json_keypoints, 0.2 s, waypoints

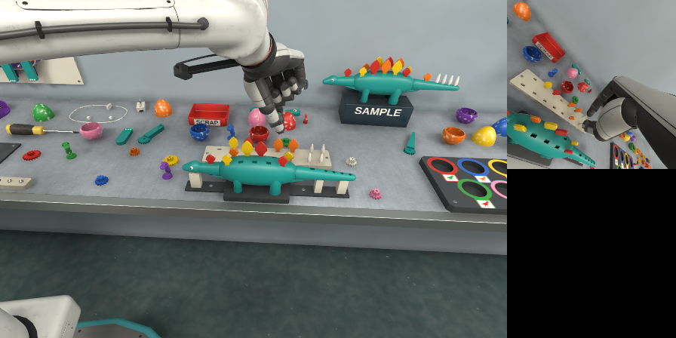R 372 -590 156, -2 -33 -94, 97 -25 7, 0, tips 21 50 176, 23 83 178, 9 60 100, -14 58 88, -31 56 81. Base. Camera -174 -465 491, 75 -10 -65, -12 -99 1
{"arm": {"points": [373.8, -549.9, 269.1, 361.8, -587.6, 155.3, 381.3, -592.5, 156.7], "thumb": [21.3, 50.3, 176.1], "index": [22.7, 83.1, 177.8], "middle": [9.2, 60.4, 99.6], "ring": [-14.0, 57.9, 87.9], "little": [-30.7, 56.1, 81.1]}, "base": [0.0, 0.0, 0.000]}

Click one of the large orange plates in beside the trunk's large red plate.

{"arm": {"points": [405.9, -577.5, 247.6, 394.4, -616.4, 134.2, 413.7, -621.6, 135.8], "thumb": [20.9, 50.9, 175.5], "index": [22.5, 83.1, 177.8], "middle": [8.5, 61.6, 104.7], "ring": [-14.0, 57.8, 90.3], "little": [-30.0, 55.6, 84.3]}, "base": [-0.1, -0.4, 0.000]}
